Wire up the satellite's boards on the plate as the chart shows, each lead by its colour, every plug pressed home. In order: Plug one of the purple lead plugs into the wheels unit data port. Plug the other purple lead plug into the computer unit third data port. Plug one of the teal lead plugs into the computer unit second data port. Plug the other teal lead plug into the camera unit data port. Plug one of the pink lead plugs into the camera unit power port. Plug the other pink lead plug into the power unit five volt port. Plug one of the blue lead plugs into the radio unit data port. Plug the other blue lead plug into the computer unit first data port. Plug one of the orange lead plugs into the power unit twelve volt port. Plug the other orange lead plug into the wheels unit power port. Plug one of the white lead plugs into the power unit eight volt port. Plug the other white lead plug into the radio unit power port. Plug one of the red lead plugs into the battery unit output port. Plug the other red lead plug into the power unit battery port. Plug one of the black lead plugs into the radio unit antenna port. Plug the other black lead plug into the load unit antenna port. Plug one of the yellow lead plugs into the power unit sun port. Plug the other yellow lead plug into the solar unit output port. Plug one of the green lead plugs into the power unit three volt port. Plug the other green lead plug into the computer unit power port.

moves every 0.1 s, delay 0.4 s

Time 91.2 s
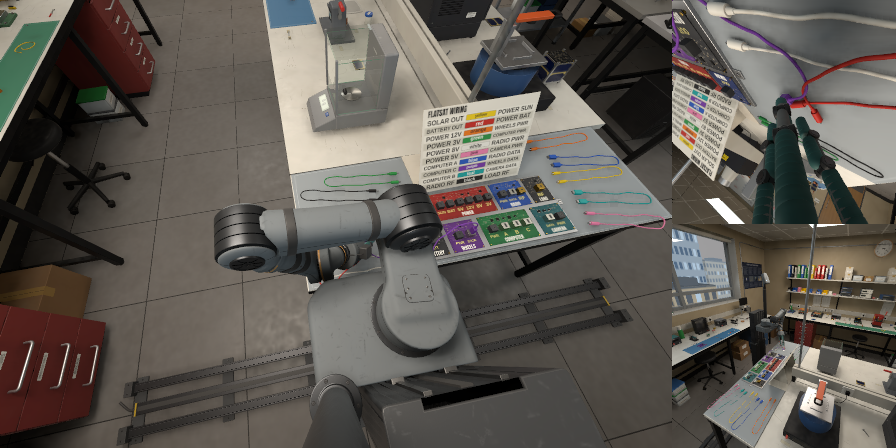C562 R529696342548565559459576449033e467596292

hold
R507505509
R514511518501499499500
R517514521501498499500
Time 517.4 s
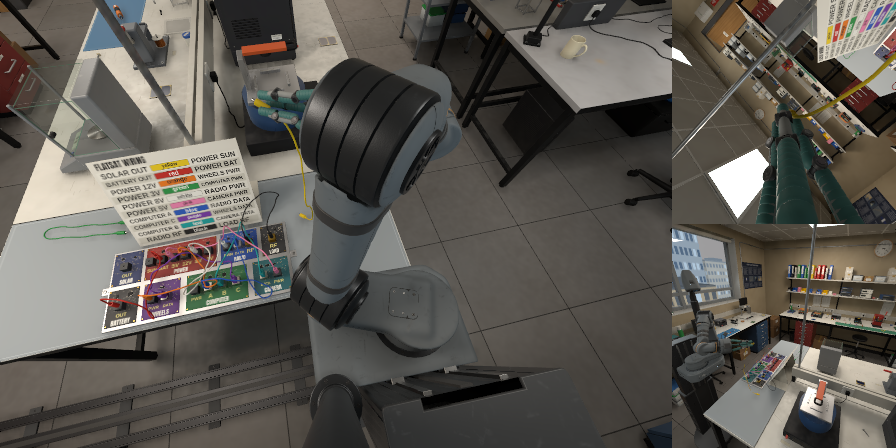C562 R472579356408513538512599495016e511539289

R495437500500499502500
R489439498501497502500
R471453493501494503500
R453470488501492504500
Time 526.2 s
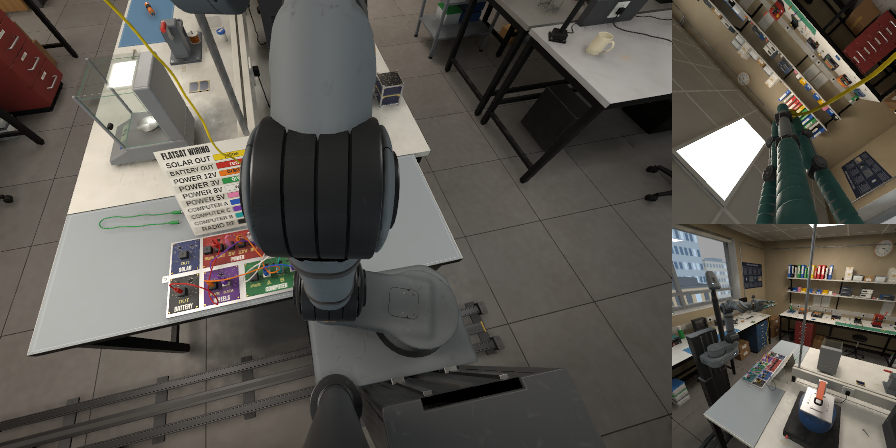C562 R430528343401505515505600499015e502538276

B500511500
B500510500
B499510500
B499510500
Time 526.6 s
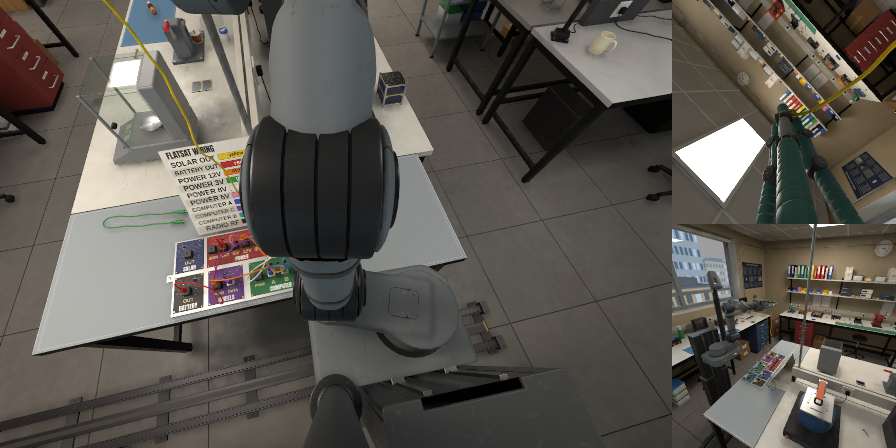C562 R430528344401505515505600499015e502538276

B500509500
B500508500
B500507500
B500507500
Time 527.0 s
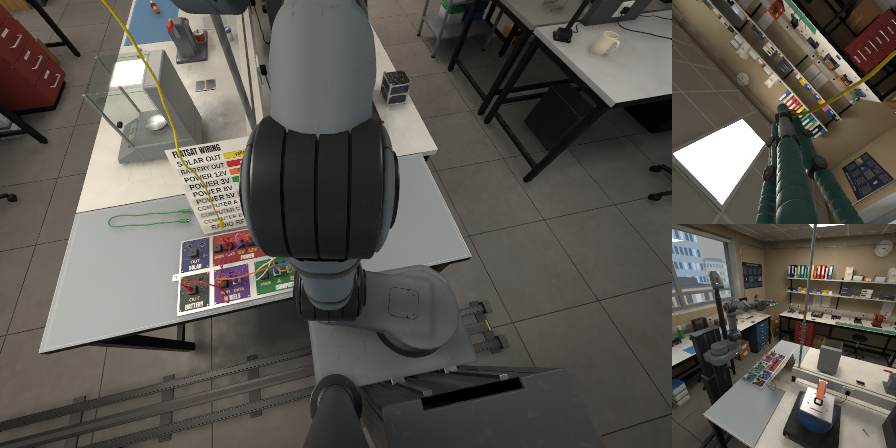C562 R430528344401505515505600499015e503538276

B499505500
B499504500
hold
hold
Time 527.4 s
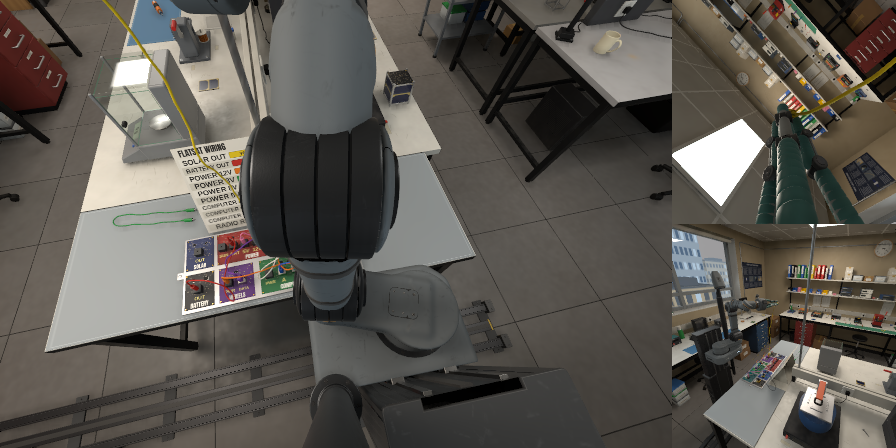C562 R430528343401505515505600499015e502538276

B500501500
B500503500
B500504500
B500505500
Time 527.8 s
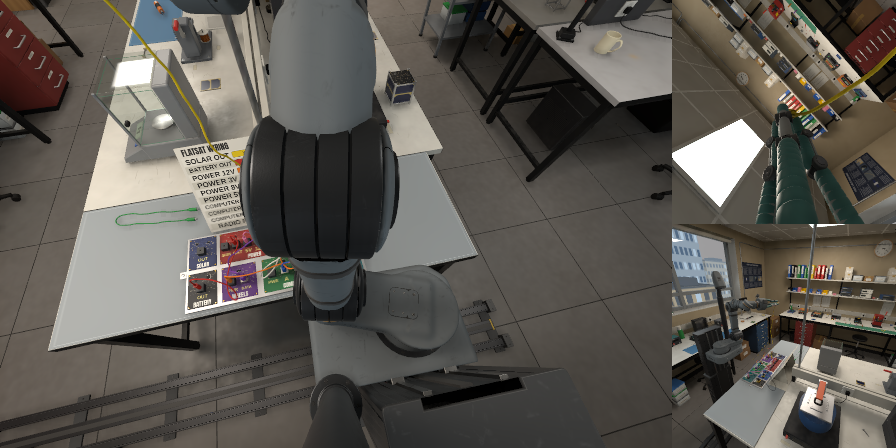C562 R430528344401505515505600499015e502538276

B500506500
B500508500
B499509500
B499510500
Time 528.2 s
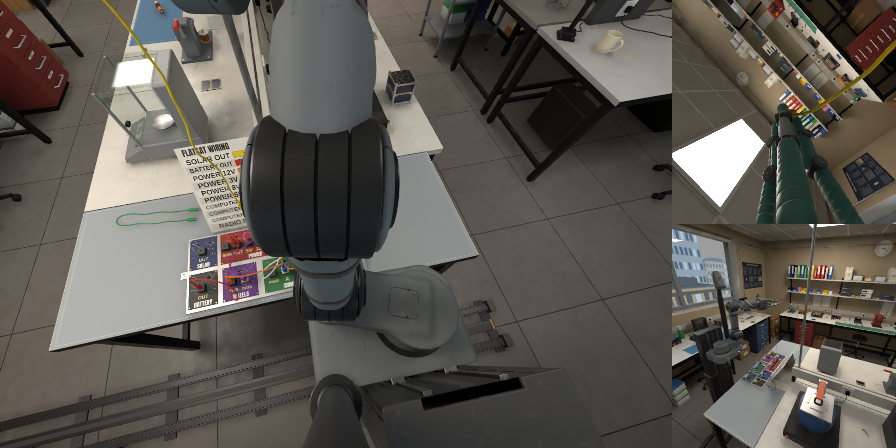C562 R430528344401505515505600499015e502538276

B500510500
B500510500
B500510500
B499510500
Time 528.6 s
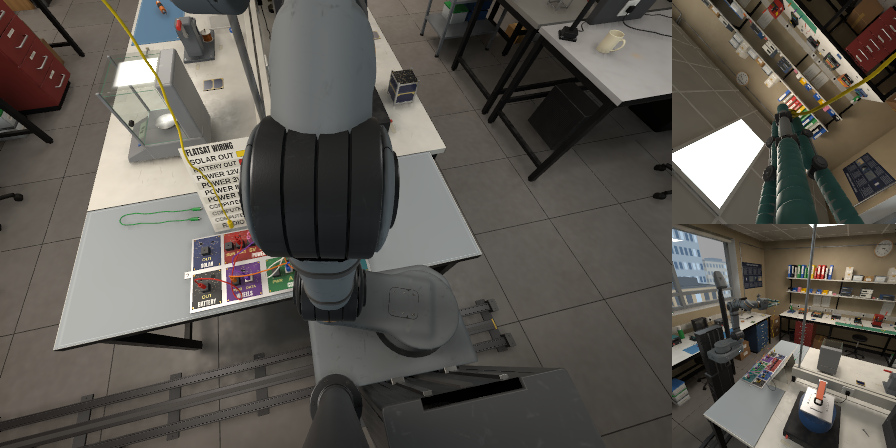C562 R430528343401505515505600499015e502538276

B499510500
B500509500
B500508500
B500507500
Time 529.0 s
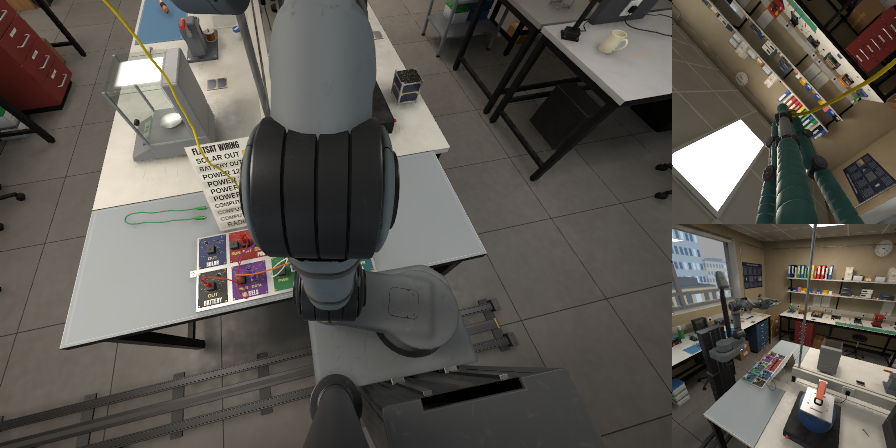C562 R430528343401505515505600499015e502538276

B499507500
B499505500
B500504500
hold
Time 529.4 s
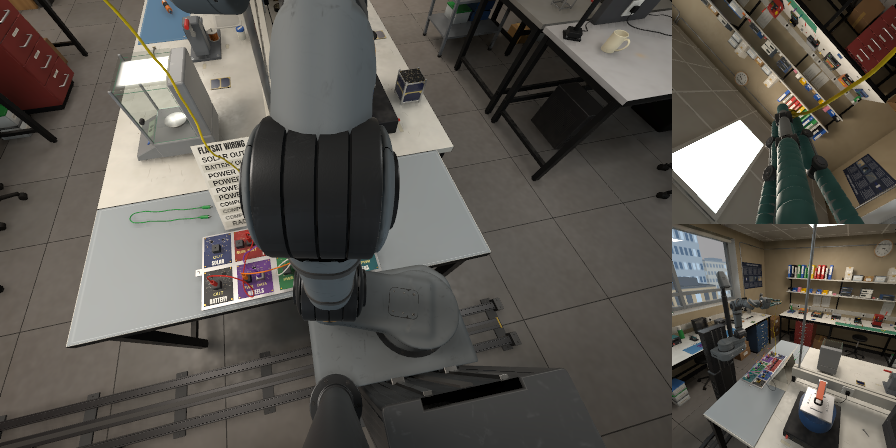C562 R430528343401505515505600499015e503538276

hold
B500501500
B500502500
B500504500
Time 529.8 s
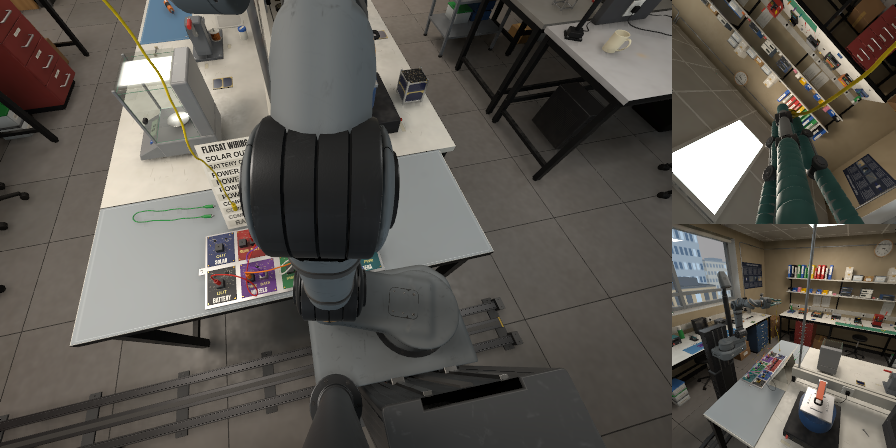C562 R430528343401505515505600499015e503538276

B500505500
B500506500
B500507500
B499508500
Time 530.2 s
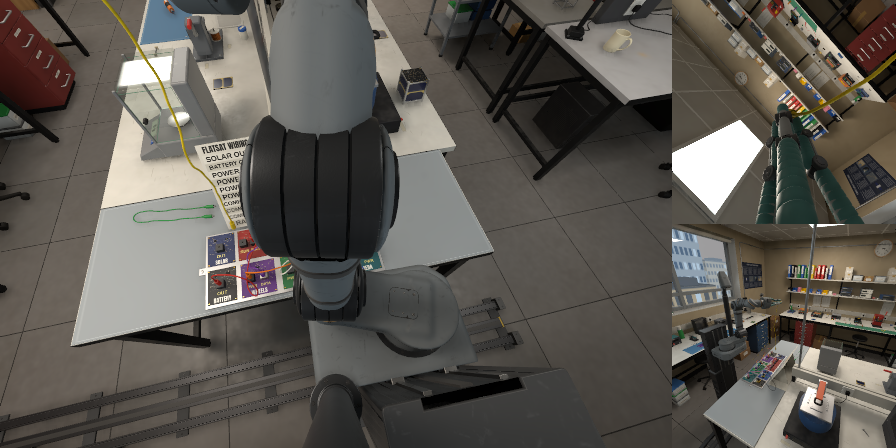C562 R430528344401505515505600499015e502538276

B499509500
B500509500
B500510500
B499510500
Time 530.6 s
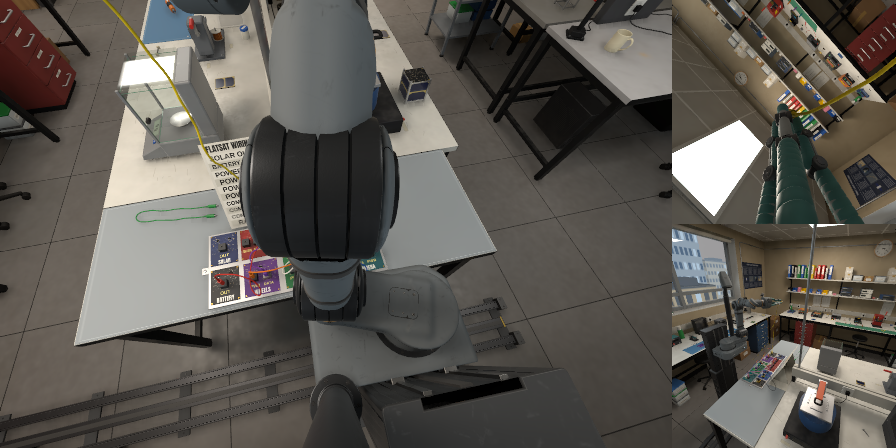C562 R430528344401505515505600499015e502538276

B499511500
B500511500
B500510500
B500509500
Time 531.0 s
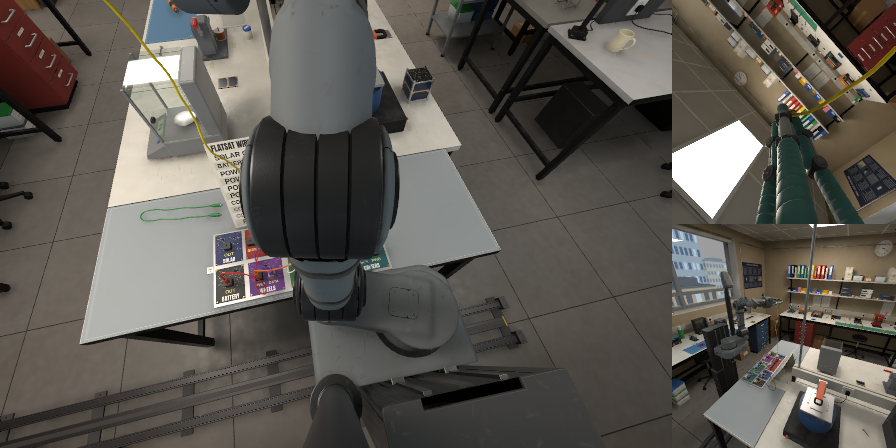C562 R430528343401505515505600499015e502538276

B499509500
B499509500
B500508500
B500506500
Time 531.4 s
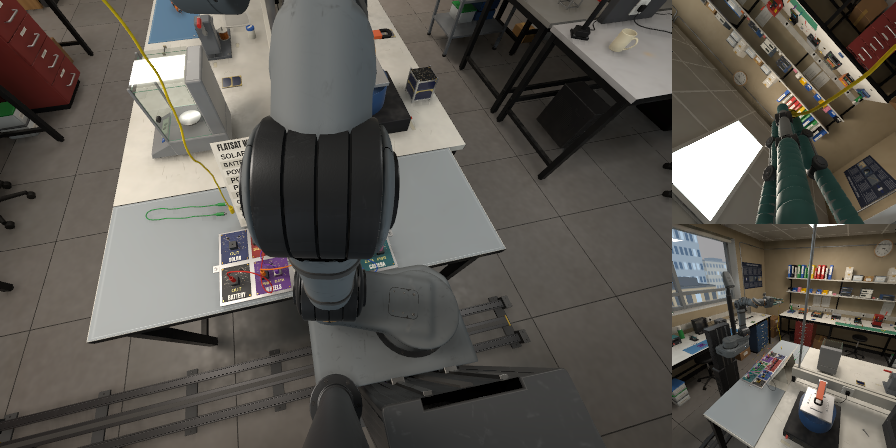C562 R430528343401505515505600499015e503538276

B500505500
B500504500
hold
B500501500
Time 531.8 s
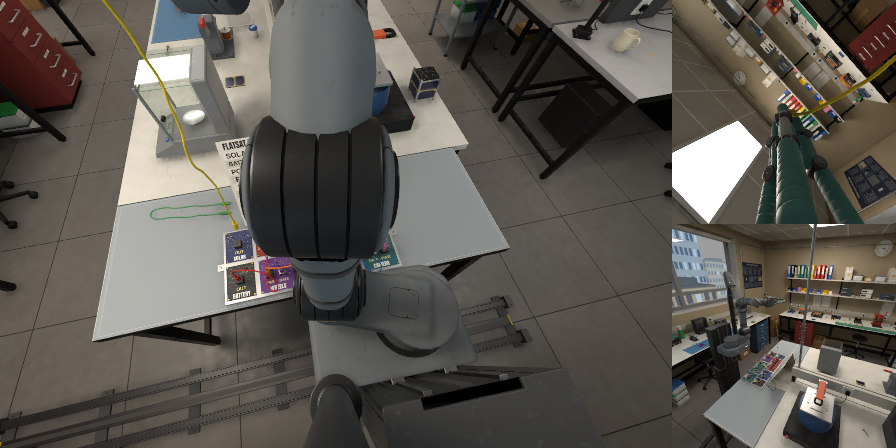C562 R430528343401505515505600499015e502538276

hold
B500502500
B500503500
B499505500
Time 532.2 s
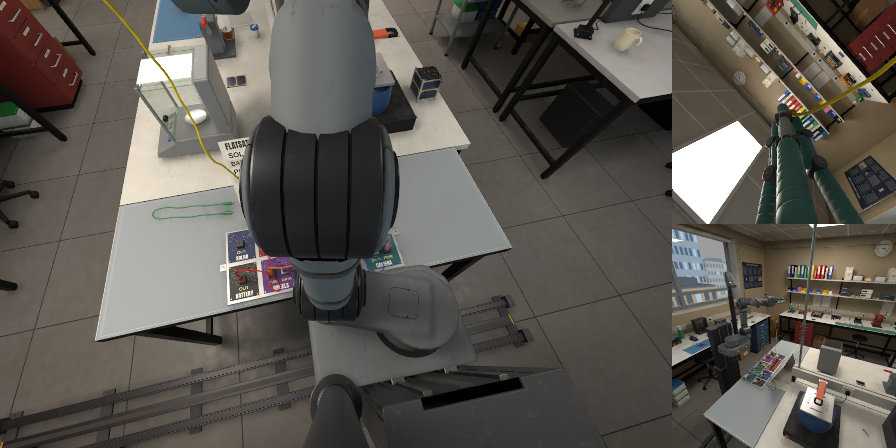C562 R430528344401505515505600499015e502538276

B499506500
B500508500
B500508500
B500509500
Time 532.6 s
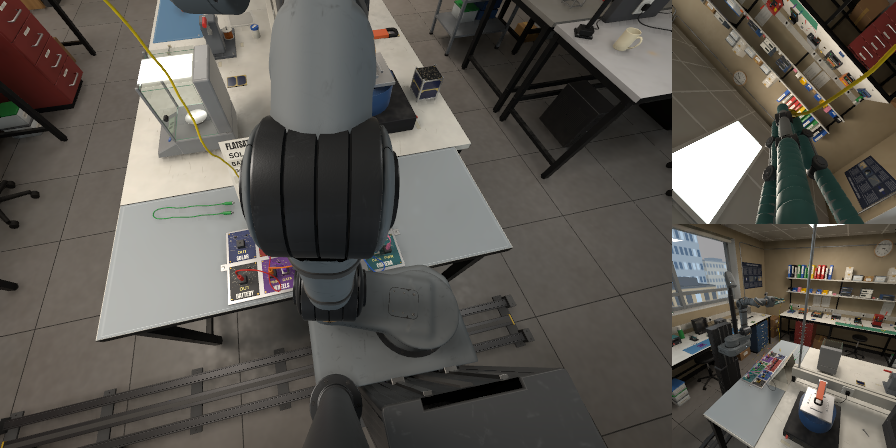C562 R430528343401505515505600499015e502538276

B500510500
B499510500
B499510500
B500510500
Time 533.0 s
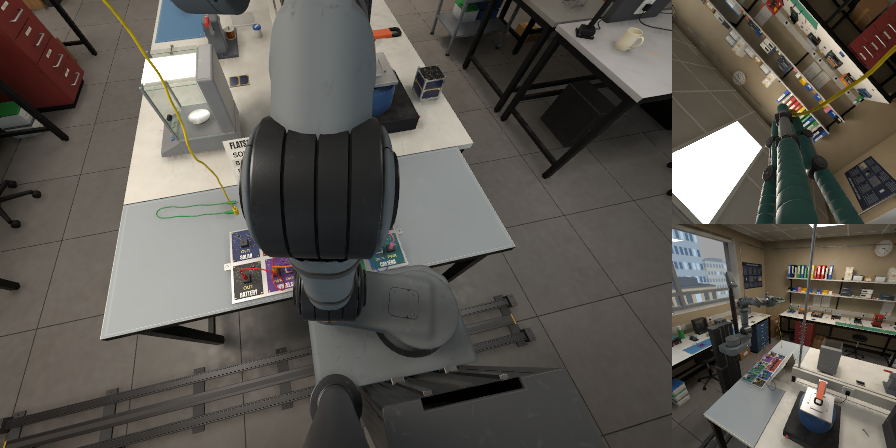C562 R430528343401505515505600499015e502538276

B500510500
B499509500
B499509500
B500508500
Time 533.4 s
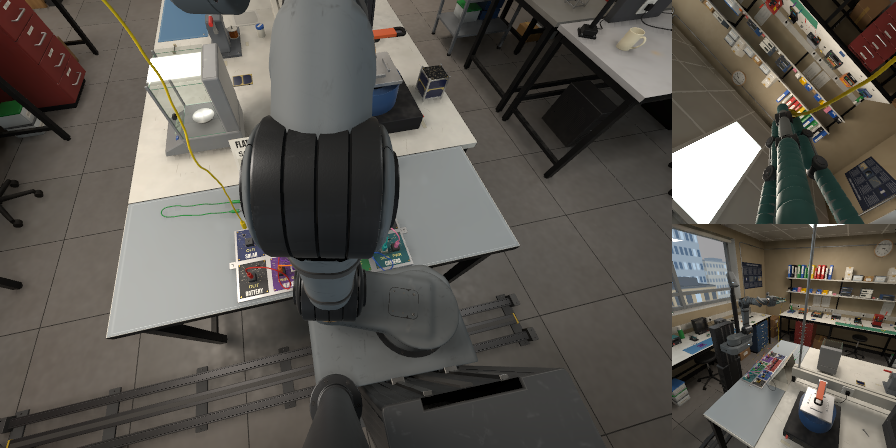C562 R430528344401505515505600499015e502538276

B500506500
B500505500
B500504500
hold
